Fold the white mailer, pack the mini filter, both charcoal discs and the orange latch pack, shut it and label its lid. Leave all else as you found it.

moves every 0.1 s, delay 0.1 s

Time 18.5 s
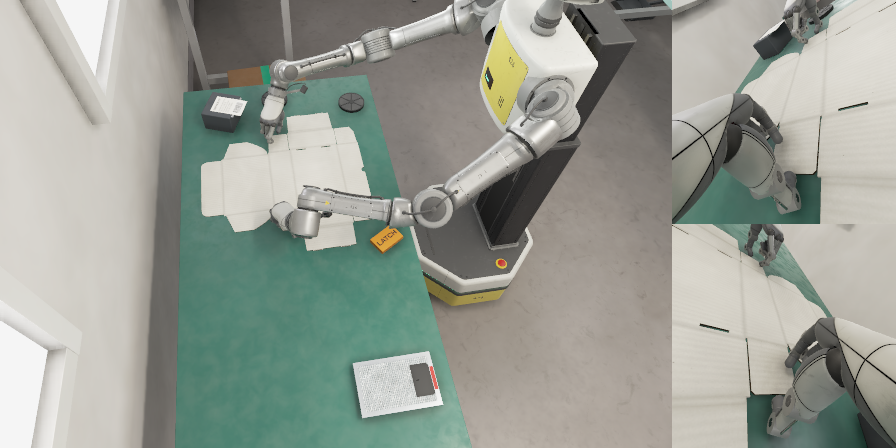C556 R448819554495599487465486408026t515521622i517580624m506547580r489544572e540760607 L464819461491599511562514423027t515479621i517420623m507453580r489456571e567758436

R503501496t500500502 L501499505
R503502496 L501500505
R503502496 L502500505
R503498496 L502497505t500497500
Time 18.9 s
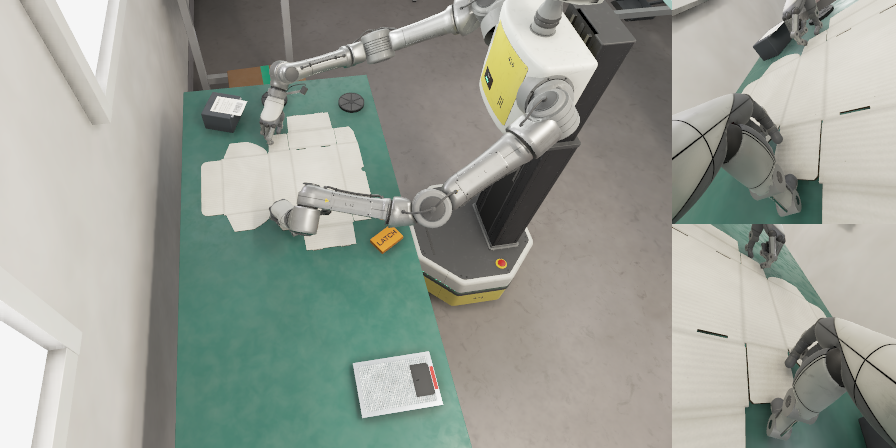C556 R448818553495599487465486407029t514518623i517580624m506547580r489544572e540759606 L463818462491599511562514423030t514482623i517420623m507453580r489456571e567758436

R503494496t501504501 L502493504t501495500
R503490497499500500500t501506500 L501488504t501493499
R504485496t501507499 L501483505t501492499
R504480493t502509499 L501480507t502491498
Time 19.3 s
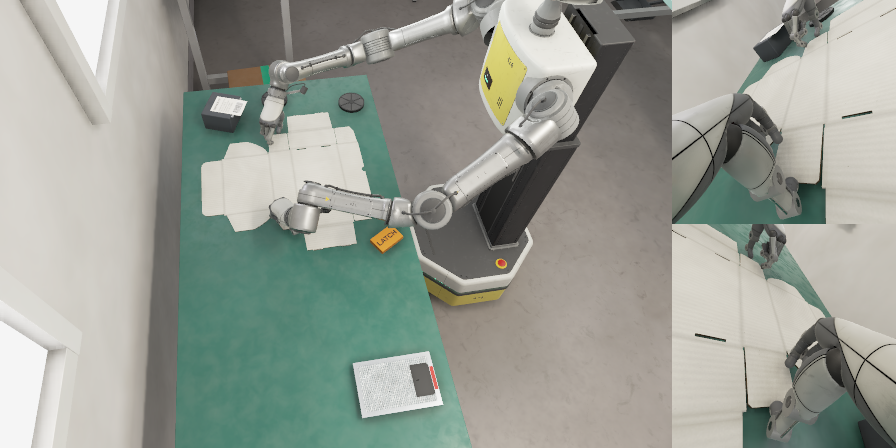C556 R448816552495599487465486407032t514516624i517580624m506547580r489543572e541760608 L463815463492599511562514423032t514484624i517420623m507453580r489456571e568757434

R504478491498500501500t502510498 L501478510501499501500t502490498
R504476488493500502500t502512498 L500476513505500504500t502489497
R505475485488500504500t503513497 L501476517510500508500t502488498e507504493
R506478480485500505500t503514497 L500478521513500510500t502487498e509509495
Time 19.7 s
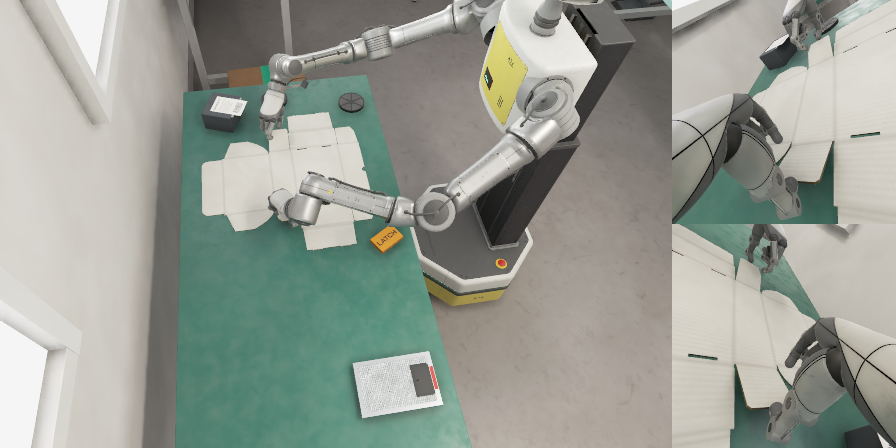C556 R449806549493598481466480408032t514516623i517580624m506547580r489543572e542761612 L463805466487598515562519424030t514483622i517420623m507453580r489456571e570757431

R507481477483500506500t502511498 L500482523514500511500
R507488473482500506500 L499488527515500511500
R507493472483502506500 L499493528515499511500
R507498471489506505500t500501500 L498499529509494507500t500500501
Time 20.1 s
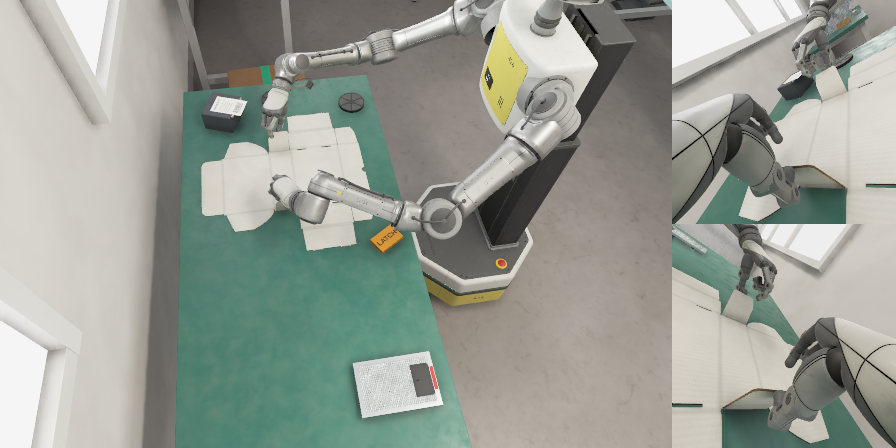C556 R451799538485590459468456416019t516528621i517580624m506547580r489544572e547769611 L461799477472590534557543430020t516472621i517420623m507453580r489456571e575765432

R506504472496510502500t500498500 L497504529503489503500t500502501
R505509474499512501500t500497501 L497508527501488501500t499503501
R504513477499512501500t499496501 L498513524501488501500t499504500
R503516481499511500500t499495501 L498516520500489501500t499504500
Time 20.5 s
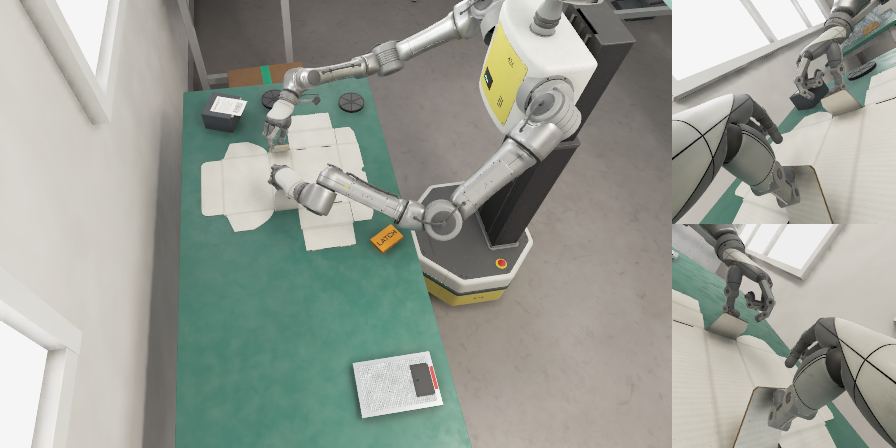C556 R453802526476587456458450424021t516527621i517580624m506547580r489544572e553777606 L459801489464587534564550441022t516474622i517420623m507453580r489456571e578773437

R503517484500510500500t499495501 L498517516500490501500t499504500
R503516488500507501500 L499517513500494500500t499503501
R503515492t500497501 L500515510t499503501
R502513495t500497500 L500512506
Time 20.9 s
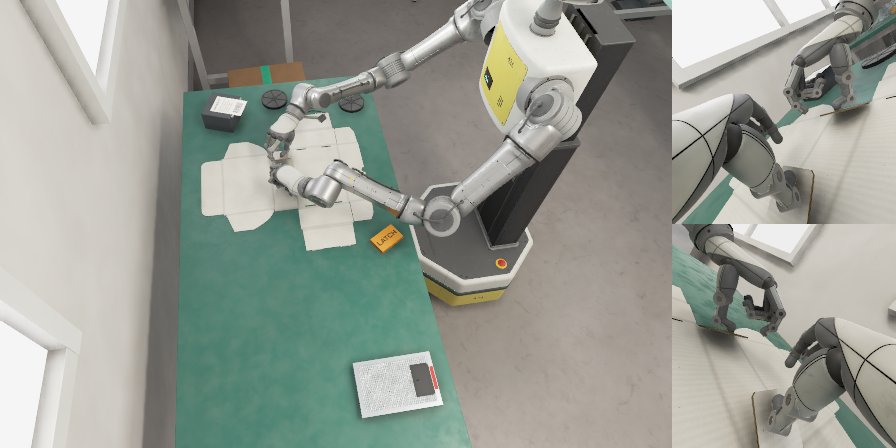C556 R453809520471586459449450430025t515522622i517580624m506547580r489544572e557782600 L458809495460587530570550449026t515478622i517420623m507453580r489456571e579779445

R502509497 L501509503500499501500
R502504499 L501504502
hold
Lt500501500
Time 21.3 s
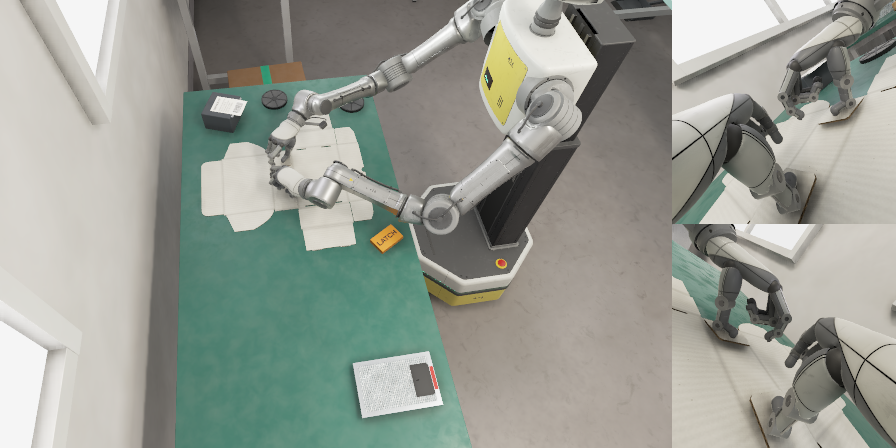C556 R454813519471586459449450430026t515521622i517580624m506547580r489544572e557783599 L457812496459586529570550449027t515480622i517420623m507453580r489456571e580780446

R501498500500499500500 L501498500500501500500
R501490502501497499500 L502490498499503499500
R500480505502494499500 L502480495498505498500
R500473510503492498500 L503473490497508497500
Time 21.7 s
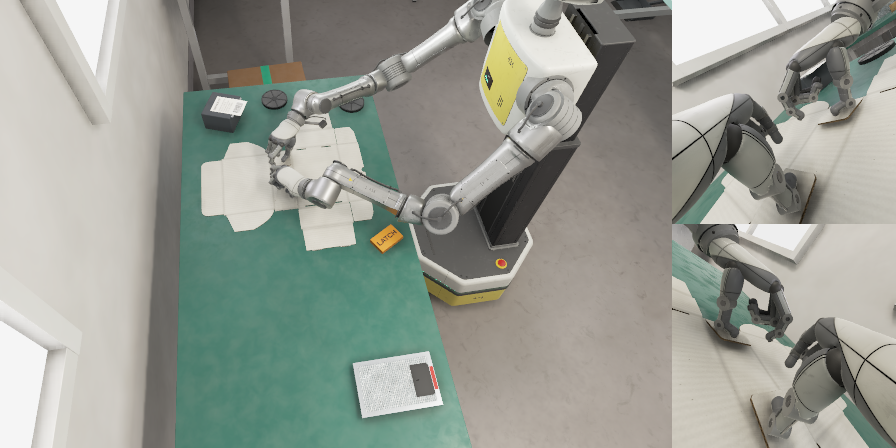C556 R454810520473587459451451428027t515520622i517580624m506547580r489544572e555780601 L458810495461587529569549447028t515480622i517420623m507453580r489456571e578777443

R499471515505491497500t500501500 L504471486496509495500t500499500
R498471519506491496500 L504471482496510495500
R499472523506491496500 L506472479496510495500
R511475527507491496500t500501500 L519474477494509494500
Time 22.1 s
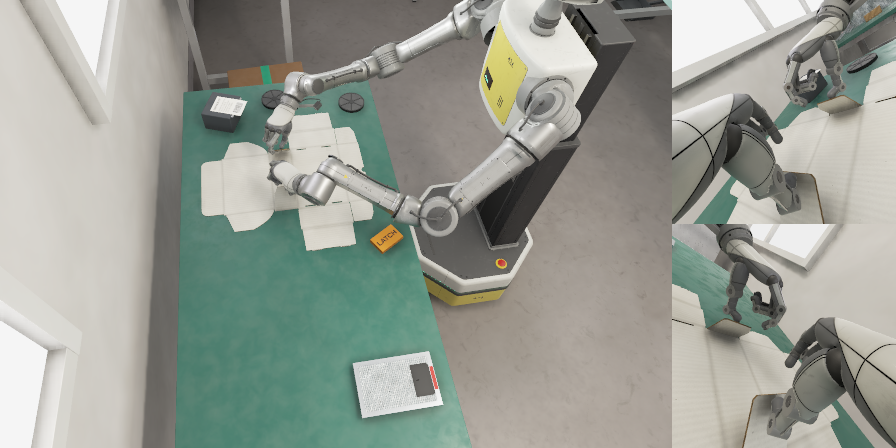C556 R453799527482591463459459419027t515520622i517580624m506547580r489544572e547770608 L459798489470591529564542436027t515479622i517420623m507453580r489456571e573765434

R524478529508491497500 L532477479493509494500
R528486525507494497500 L534486484495506495500
R526494519505498497500 L530495490496502496500
R523501517504499497500 L527501491496501496500
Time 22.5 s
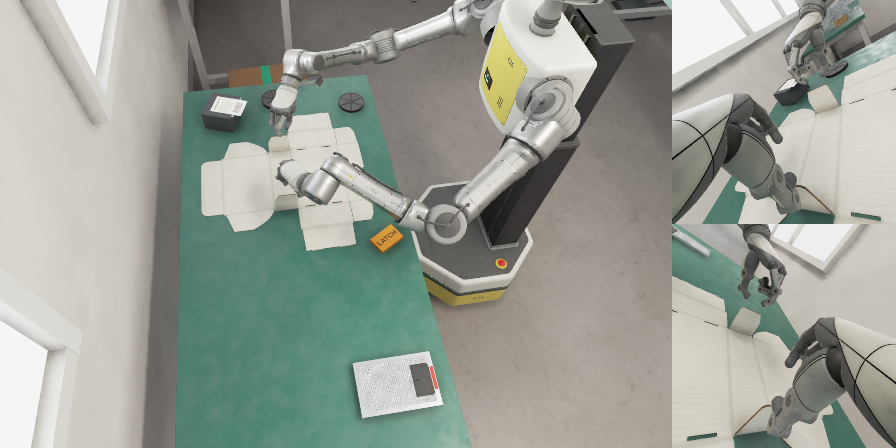C556 R462792538488595471466469411026t515521622i517580624m506547580r489544572e549768620 L471791481479595524560531426027t515479622i517420623m507453580r489456571e579762423

R522502516504499498500e508501519 L527502492497500496500
R522503516504500498500 L527503492497500496500
R523504515504500498500 L527504493497500497500
R524505515504500498500 L526505493497500497500
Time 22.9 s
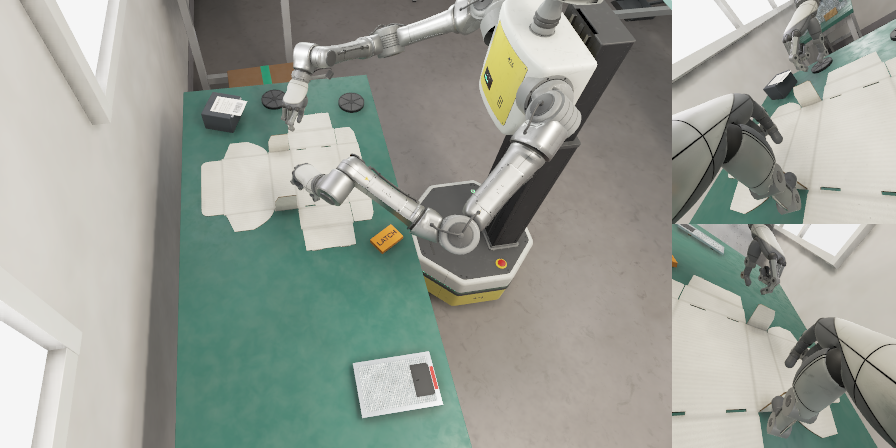C556 R470793544491597476466475410026t515521622i517580624m506547580r489544572e553769627 L481792477484597519561525425027t515479622i517420623m507453580r489456571e585762418

R523506515504500498500 L526505493496501497500
R523508514504500498500 L526507494497501497500
R523510513504500498500 L525509494497500497500
R523510513503499498500 L525510494497500497500
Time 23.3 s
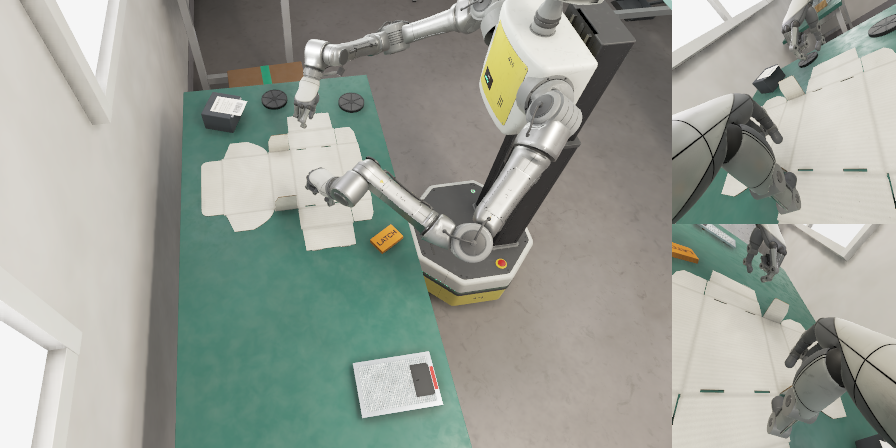C556 R481796552493598483465482408026t515521622i517580624m506547580r489544572e560772636 L494796474488598514562518424027t515479622i517420623m507453580r489456571e594764411

R523511514503500498500 L527512494498500498500
R530517517502500499500 L534517494499500499500
R537524519 L541523493
R537526518 L541526494
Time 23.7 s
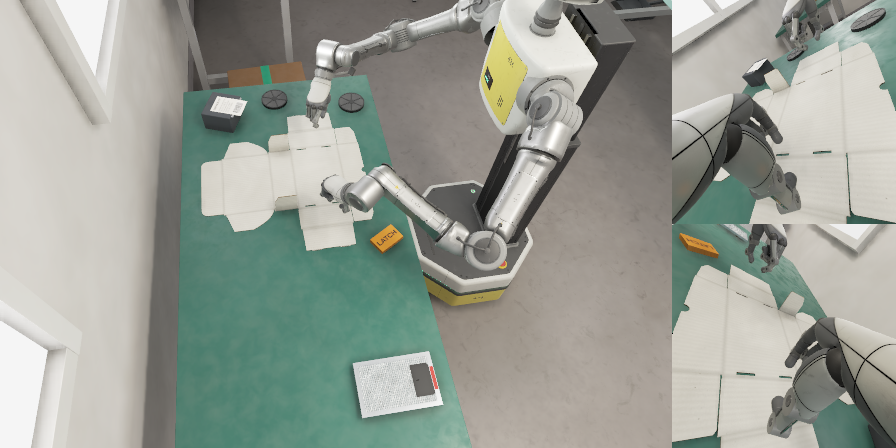C556 R491802558495599487465486408026t515521622i517580624m506547580r489544572e567774642 L505801471491599511563514423027t515479622i517420623m507453580r489456571e602766407

R532527514 L535527497
R524526509 L525526499
R516523505 L517523500
R508518502 L509518501
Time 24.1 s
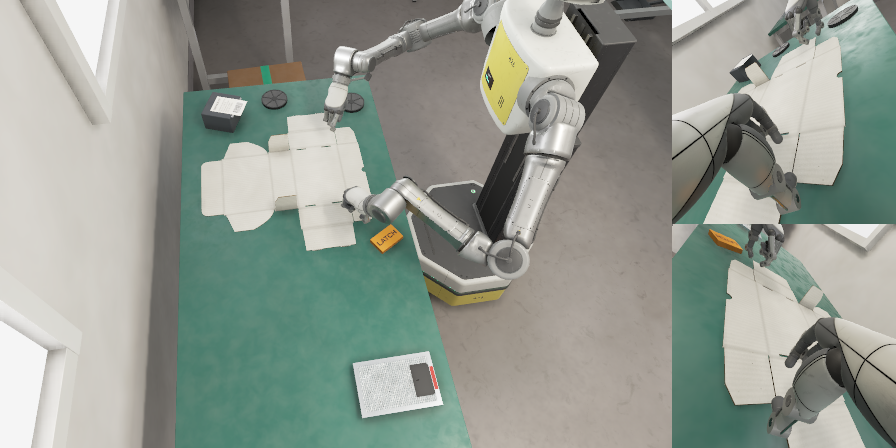C556 R506815564495599486465485407026t515521622i517580624m506547580r489544572e582780650 L521814470490599511563515423027t515479622i517420623m507453580r489456571e618772404

R503512500 L503513501
R501506500
L501501500
hold
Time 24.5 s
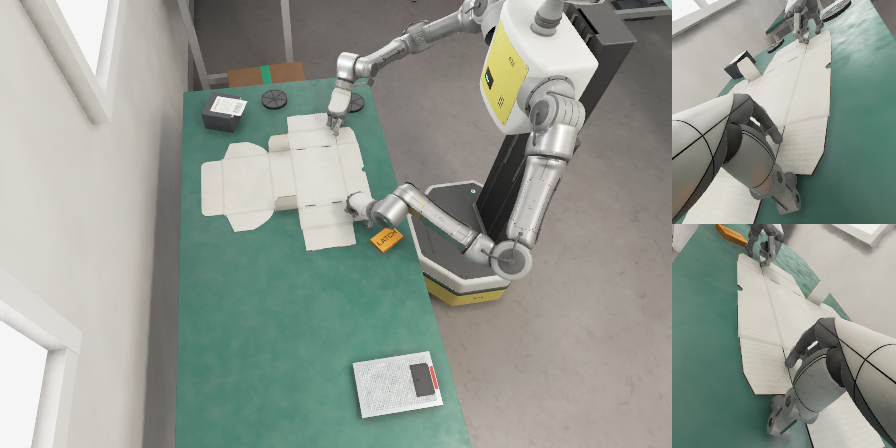C556 R507819564495599487465486407026t515522621i517580624m506547580r489544572e583781650 L522818470491599511563514423026t515479622i517420623m507453580r489456571e619773405

hold
R501501497 L499500504
R502501494t500499502 L499499507
R502501493 L499499506
R502501495 L499500504500500500500
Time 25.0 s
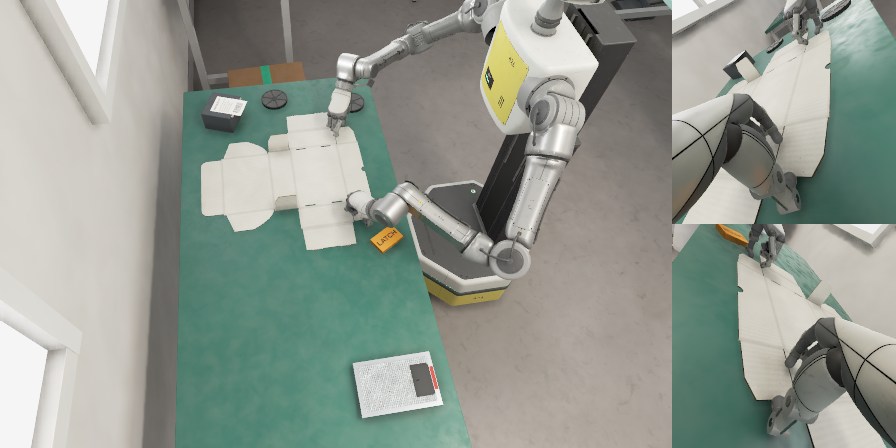C556 R507819563495599487465486407027t515520622i517580624m506547580r489544572e583782649 L522818471491599511563514423028t515480622i517420623m507453580r489456571e618774406

R503502496 L500500504
R503502496 L500499504t500497500
R503498497t501504501 L501496504t501496500
R503494497 L501492503t501494500
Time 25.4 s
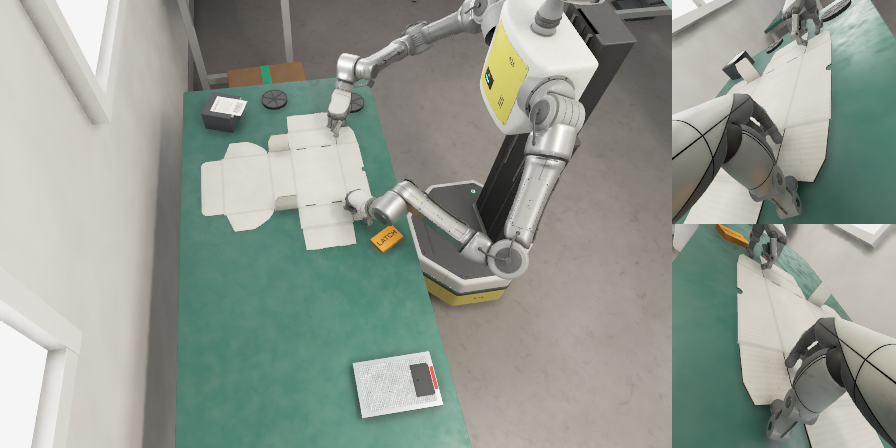C556 R507818562495599487465486407031t514517623i517580624m506547580r489544572e582782648 L521818472491599510562514423032t514484623i517420623m507453580r489456571e617774406

R502489497t501507500 L501487503t501492499
R501485496 L501484505t502491499
R502482493t502509499 L500482507t502490498
R502479491t502510498e494500495 L499480509501500501500t502489498
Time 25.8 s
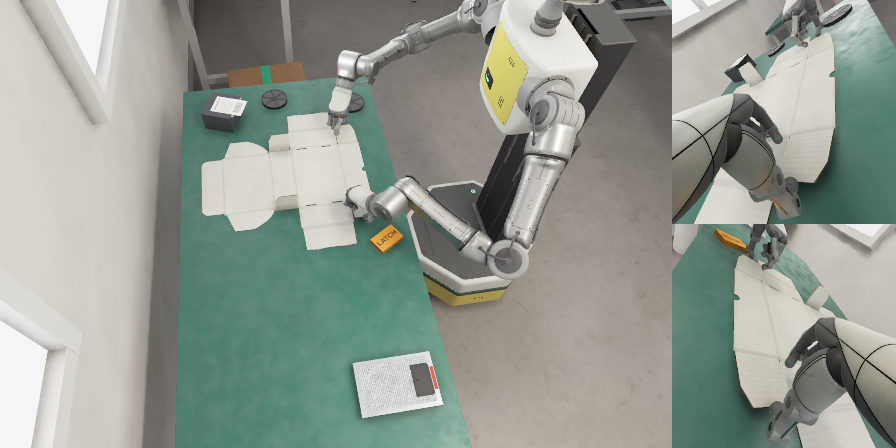C556 R507813561495599487465486407033t514515624i517580624m506547580r489544572e581780649 L521812473491599510562514423032t514484623i517420623m507453580r489456571e616772405

R503477488494501502500t502513498 L499477512506500504500t502488498
R505475485487501504500t503514497 L500476515510500508500t502487498
R506478481484500506500t503516497 L500478520513500510500t502486498
R506481477483500506500t502512497 L499481523514500510500t502489499
